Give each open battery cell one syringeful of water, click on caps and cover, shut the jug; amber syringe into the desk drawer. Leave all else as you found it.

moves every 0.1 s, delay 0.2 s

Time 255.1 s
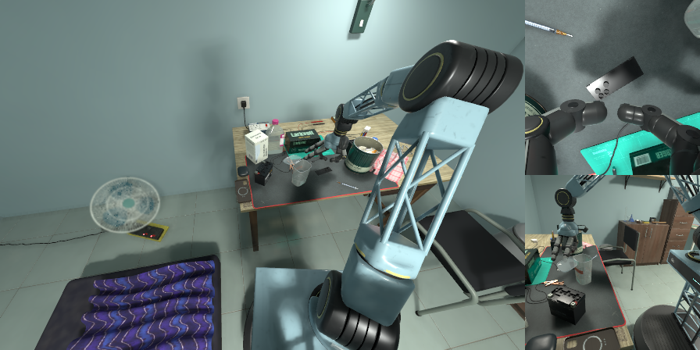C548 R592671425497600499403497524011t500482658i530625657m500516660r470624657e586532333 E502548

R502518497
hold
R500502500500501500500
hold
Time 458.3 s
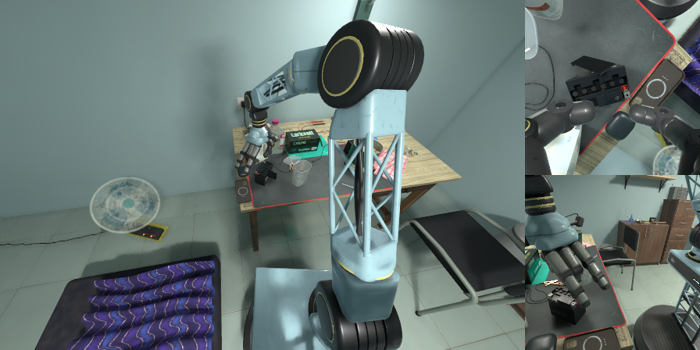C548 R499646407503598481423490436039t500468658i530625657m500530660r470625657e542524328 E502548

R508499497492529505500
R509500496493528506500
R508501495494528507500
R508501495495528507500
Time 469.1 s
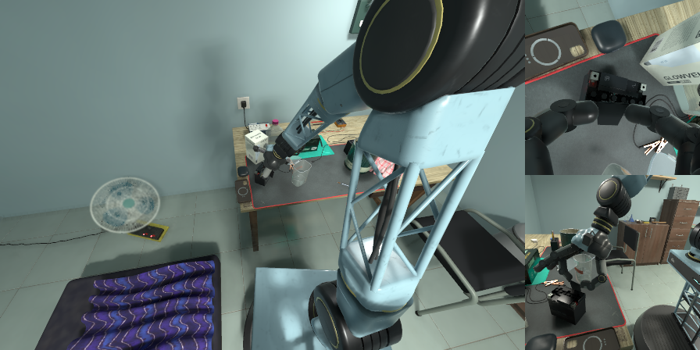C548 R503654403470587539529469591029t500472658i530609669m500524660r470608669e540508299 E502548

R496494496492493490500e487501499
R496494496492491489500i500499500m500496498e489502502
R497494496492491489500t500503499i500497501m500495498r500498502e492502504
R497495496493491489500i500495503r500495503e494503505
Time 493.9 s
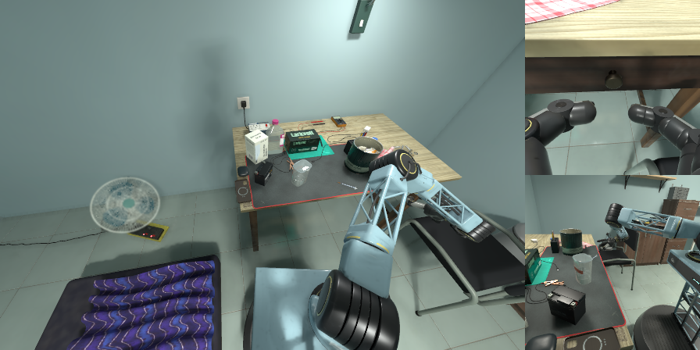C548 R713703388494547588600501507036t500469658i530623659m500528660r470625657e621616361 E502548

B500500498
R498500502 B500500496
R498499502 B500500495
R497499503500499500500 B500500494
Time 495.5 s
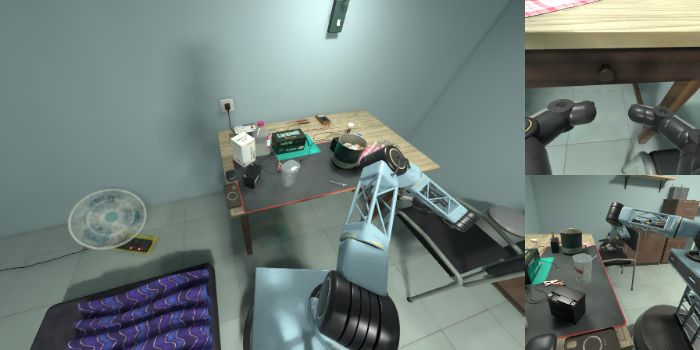C548 R701703401487547587599500515036t500469658i530623659m500528660r470625657e612615366 E502548

R478500519500496500500e482500509 B500500480
R478500519500496500500 B500500479
R477500520500496500500 B500500479
R476500520500496500500 B500500478
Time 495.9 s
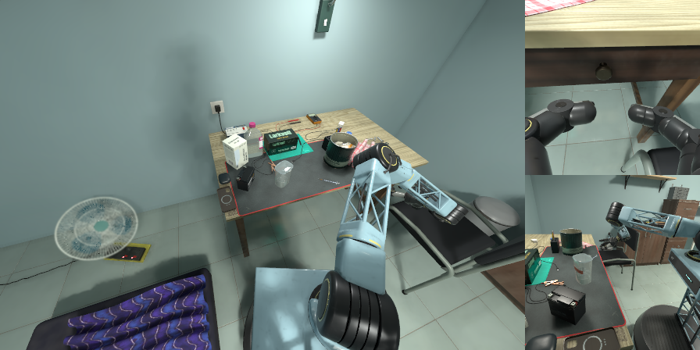C548 R693703408483547586598500519036t500469658i530623659m500528660r470625657e605615369 E502548

R474500520500495500500e481499508 B500500477
R474500520500495500500e481501508 B500500476
R473500521500495500500e479500508 B500500476
R471500521500495500500e480497507 B500500475
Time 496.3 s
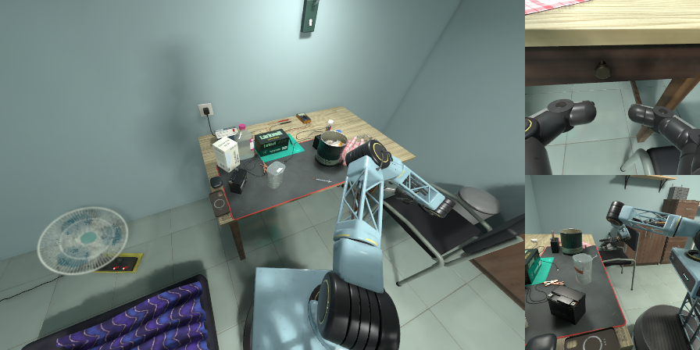C548 R683703416477547585597500526036t500469658i530623659m500528660r470625657e598614373 E502548

R469500521500495500500e479497507 B500500475
R469499521500495500500e478497507 B500500474
R468499522500495500500e477498507 B500500474
R467500521500495500500e478496506 B500500474
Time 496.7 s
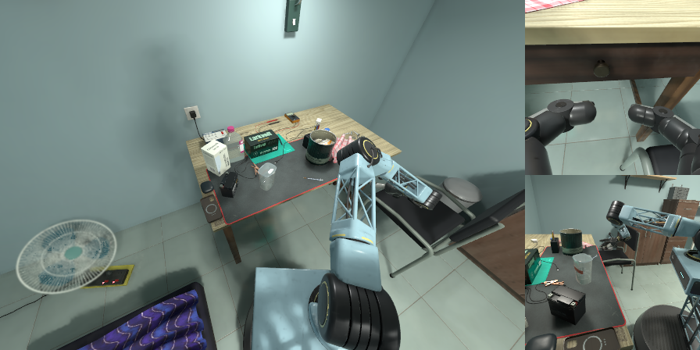C548 R670703425472547583595500532036t500469658i530623659m500528660r470625657e590613376 E502548

R466500520500495500500e477498506 B500500474
R465499520500494500500e478496505 B500500473
R465500520500494500500e478499505 B500500473
R464500519500494500500e478496504 B500500473
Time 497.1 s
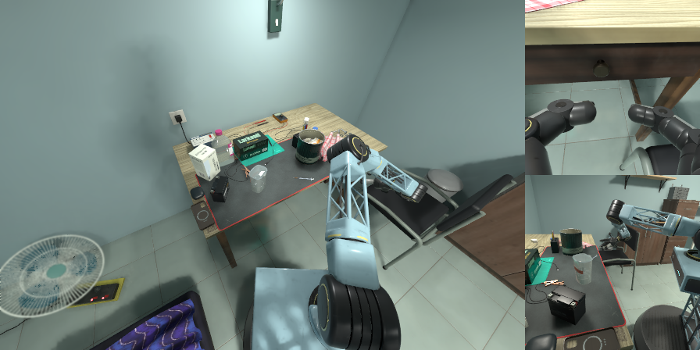C548 R657703433466548581592500539036t500469658i530623659m500528660r470625657e580611378 E502548

R462500518500495500500e477497504 B500500473
R462499518500495501500e475498504 B500500473
R462500517500494500500e474500504 B500500473
R463500516500494500500e477499503 B500500473
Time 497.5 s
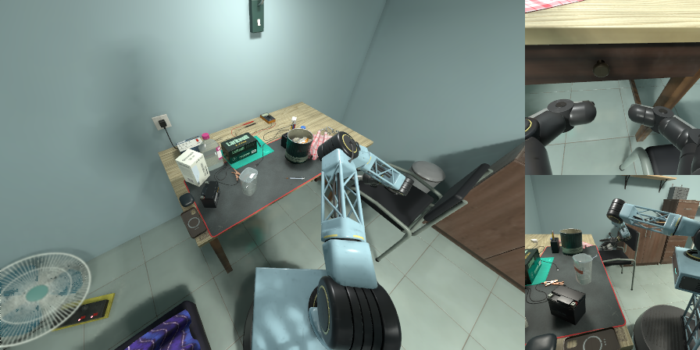C548 R641703441460547578589500546036t500469658i530623659m500528660r470625657e570610380 E502548

R462500515500495500500e477497502 B500500474
R462500515500495500500e477495501 B500500474
R461500514500494500500e477497501 B500500474
R462499513500494500500e477499501 B500500474
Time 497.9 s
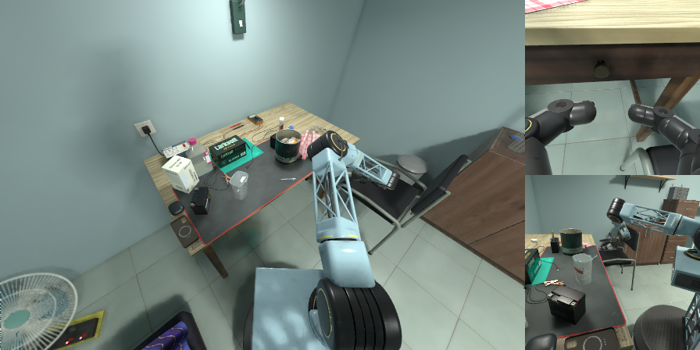C548 R626703447454547575585500552036t500469658i530623659m500528660r470625657e560609381 E502548

R462500512500495500500e476497500 B500500475
R462500512500495500500e478498500 B500500476
R463500511500495500500e477496499 B500500476
R463500510500494500500e479497499 B500500477
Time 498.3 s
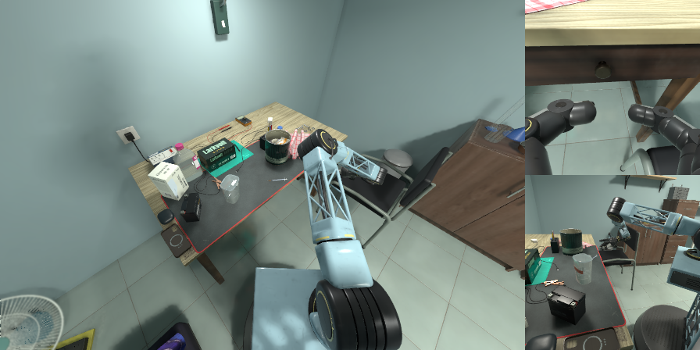C548 R610703452448547572581500558036t500469658i530623659m500528660r470625657e551608381 E502548

R464500508500495500500e480499499 B500500477
R465499508500495501500e479497498 B500500478
R466499507500495500500e480498498 B500500479
R467499507500495500500e481499498 B500500480
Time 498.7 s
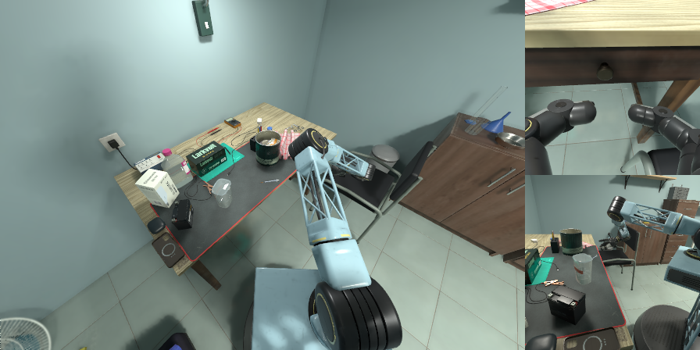C548 R595703456443547568577500564036t500469658i530623659m500528660r470625657e542607380 E502548

R468500506500496500500e480497497 B500500480
R469500505500496500500e481498497 B500500481
R470500504500496500500e483498497 B500500482
R471500504500496500500e484498497 B500500483
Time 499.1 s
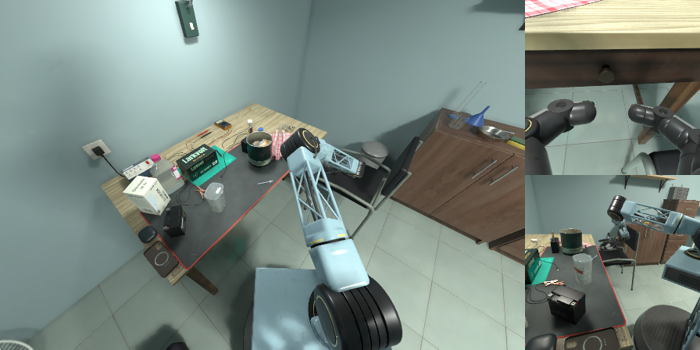C548 R582703458439547564573500569036t500469658i530623659m500528660r470625657e534606380 E502548

R473500503500496500500e485498497 B500500484
R473500502500496500500e486498497 B500500485
R475500502500497500500e486498497 B500500487
R477499502500497500500e487499497 B500500488
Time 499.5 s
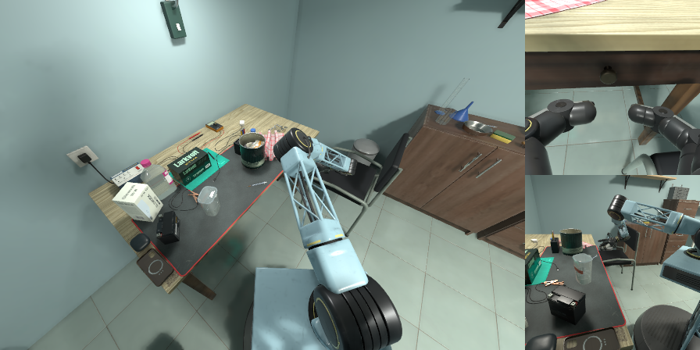C548 R571703460436547560569500573036t500469658i530623659m500528660r470625657e528605378 E502548

R478499502500497500500e488499497 B500500489
R481500501500497500500e489499497 B500500489
R483500501e491499498 B500500490
R484500500500498501500e492499498 B500500492
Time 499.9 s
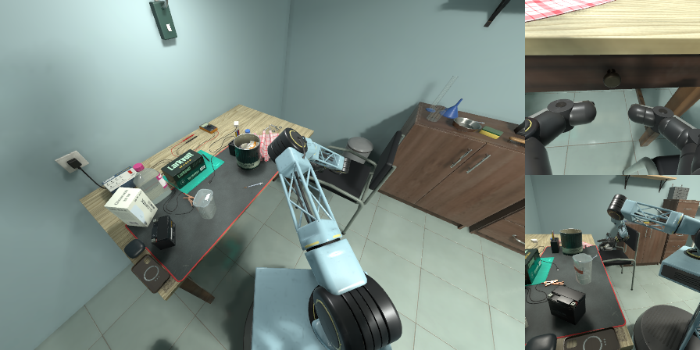C548 R562703460434547558566500575036t500469658i530623659m500528660r470625657e522604377 E502548

R485500500500498501500 B500500494
R487500500500498500500 B500500495
R489499500 B500500496
R491500500500499500500 B500500497
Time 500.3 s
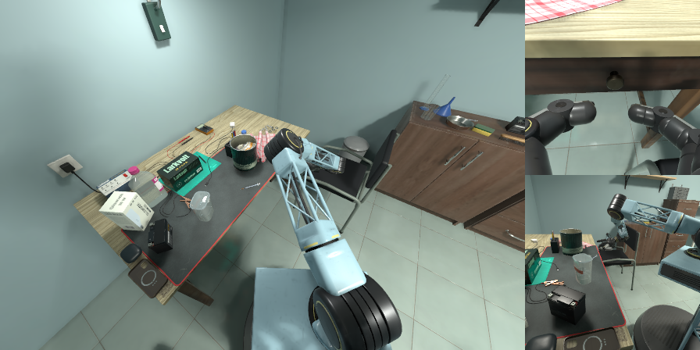C548 R555703461432547556564500577036t500469658i530623659m500528660r470625657e519604376 E502548

R493500500500499500500
R495500500
R496500500500499500500
R497500500
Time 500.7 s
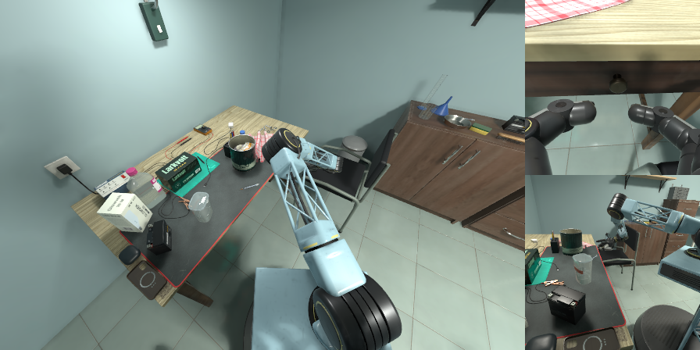C548 R552703461431547555563500578036t500469658i530623659m500528660r470625657e518603376 E502548

R498500500
hold
hold
hold
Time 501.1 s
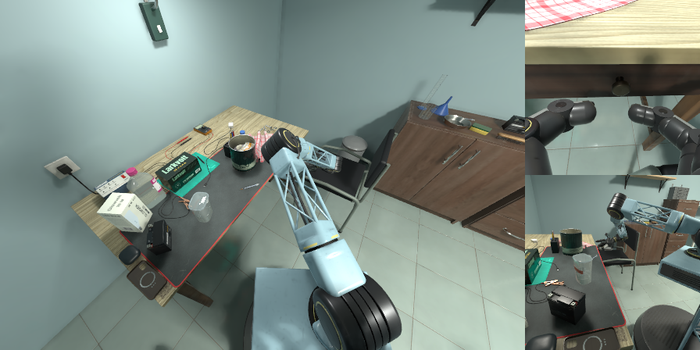C548 R551703461431547555562500578036t500469658i530623659m500528660r470625657e517603375 E502548

R497503508
R493506516500501500500
R491508519
R493507516500502500500
R497504510e499506501
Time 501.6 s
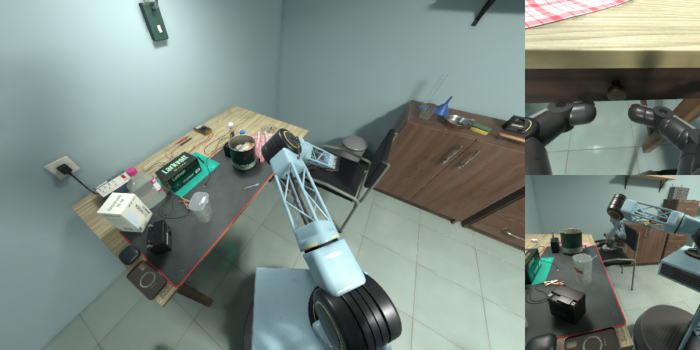C548 R549705465431547555563500578036t500469658i530623659m500528660r470625657e518605376 E502548

R498501504
hold
hold
R501500500
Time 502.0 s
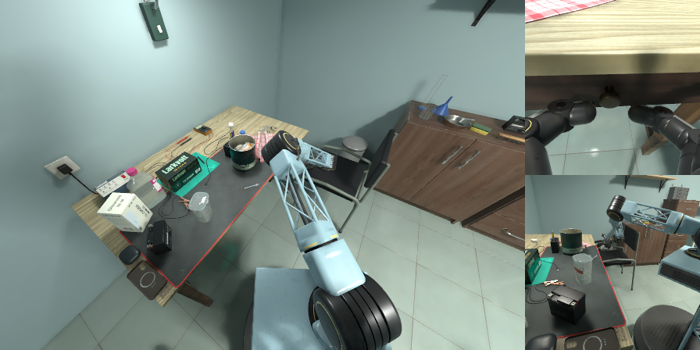C548 R548706468432547556564500577036t500469658i530623659m500528660r470625657e518606376 E502548

hold
hold
R501500500
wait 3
R499500501
R497500502
R496500503
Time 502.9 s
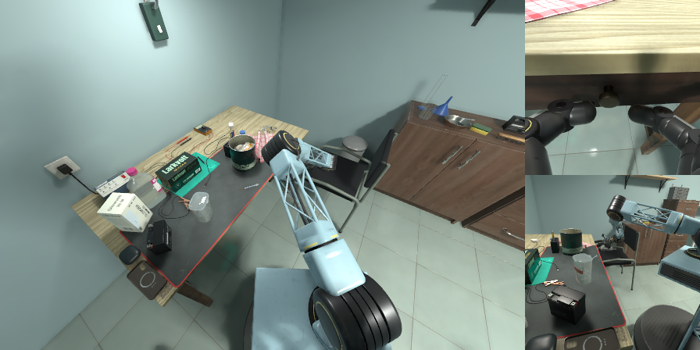C548 R548706468432547556564500577036t500469658i530623659m500528660r470625657e518606376 E502548

R496499503
R496499503
R496500502
R495500502
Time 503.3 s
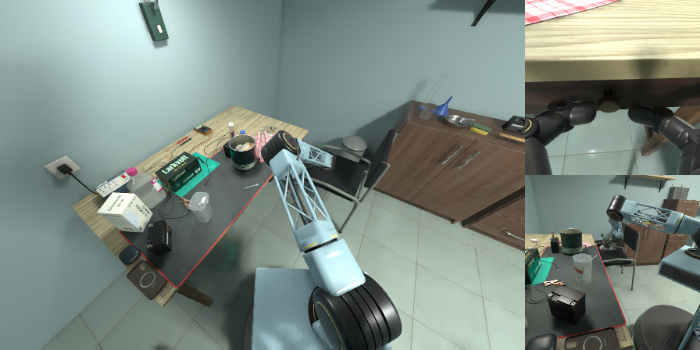C548 R547706470432547556564500577036t500469658i530623659m500528660r470625657e517606376 E502548

R496500503
R495499503
R496500503
R495500503
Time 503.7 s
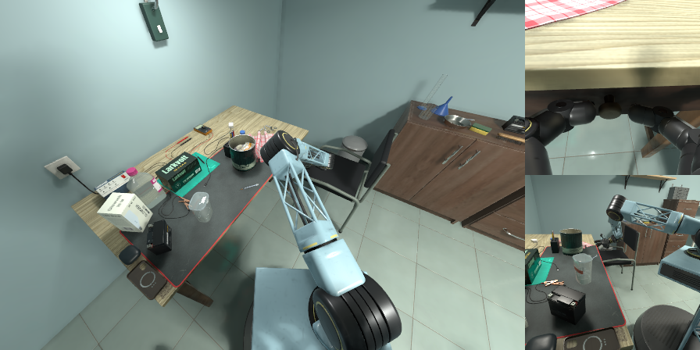C548 R545706471432547556564500577036t500469658i530623659m500528660r470625657e517606376 E502548

R495500503
R495500503e496502499
R500500500
hold
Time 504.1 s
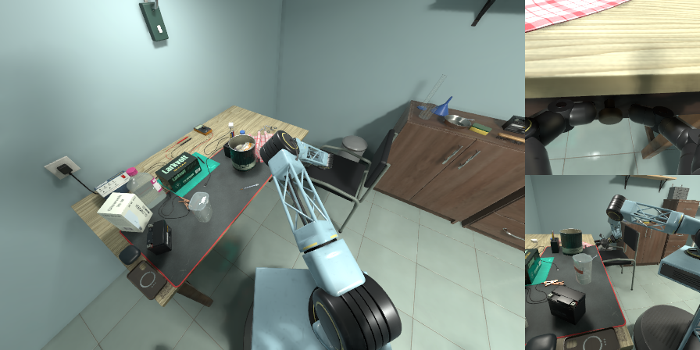C548 R543706472432547556564500577035t500470657i530623659m500528660r470625657e516606376 E502548

Rt500499501
hold
hold
hold
Rt500503501i500502498m500497500
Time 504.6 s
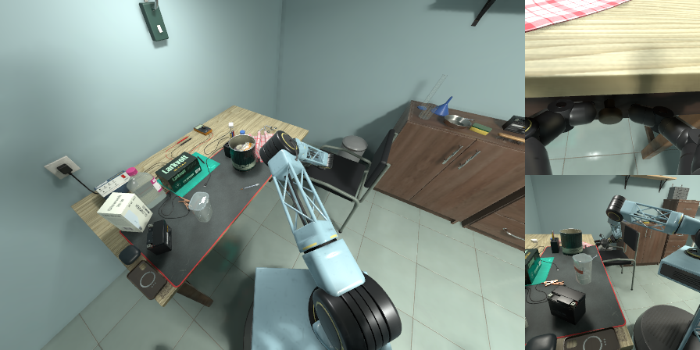C548 R544706471432547556564500577036t500469657i530623659m500528660r470625657e516606376 E502548

Rt500505500m500495500
Rt500505500m500495500
Rm500495500
Rt500498500m500495500
Rm500495500
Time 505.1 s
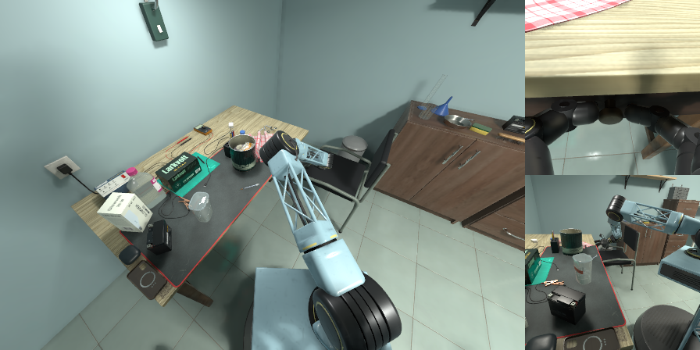C548 R544706471432547556564500577026t500473658i530622659m500523660r470625657e516606376 E502548

Rt500500499m500499499
Rt500506498i500500499m500493496r500496504
Rt500510496i500496503m500486492r500493506
Ri500493506m500487493r500493506
Rt500505498i500493505m500491496r500492506
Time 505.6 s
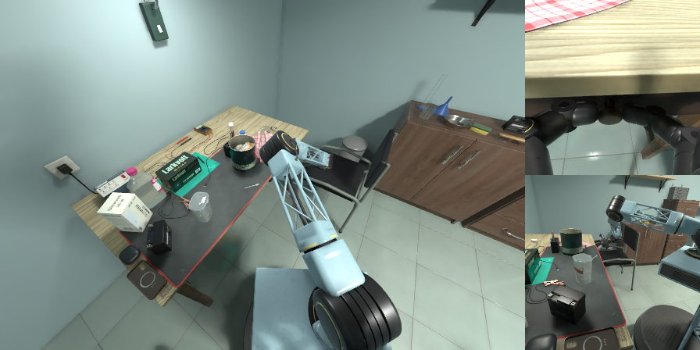C548 R544706471432547556564500577022t500474657i530618663m500520659r470622660e516606376 E502548

Rt500507497i500493505m500490495r500492506
Rt500508497m500488494r500492506
Rt500509496i500492505m500486493r500492505
Rt500510495i500492505m500484491r500492505
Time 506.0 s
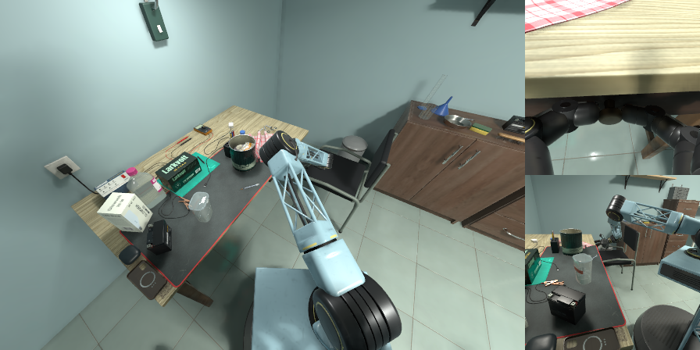C548 R544706471432547557564500577022t500474657i530615665m500519659r470612667e516606375 E502548

Ri500492505r500493504
Rt500513495i500492505m500482491r500493504
Ri500492505r500494503
hold
